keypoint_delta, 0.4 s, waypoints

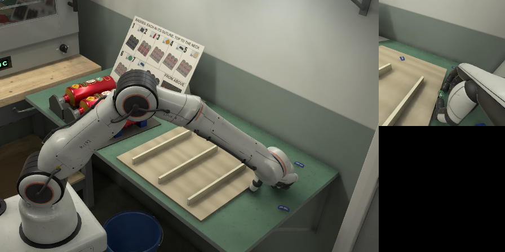R 302 949 1127, -19 93 31, 71 -8 70, 12, tips 24 42 154, 25 90 157, 9 62 105, -14 57 94, -30 56 84. Base. Camera 949, 4 55 84, 100 -7 0

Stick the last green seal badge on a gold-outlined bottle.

R499500500506500505497501497t501504500i501496500m500500500r500500500l500500500 B500500500
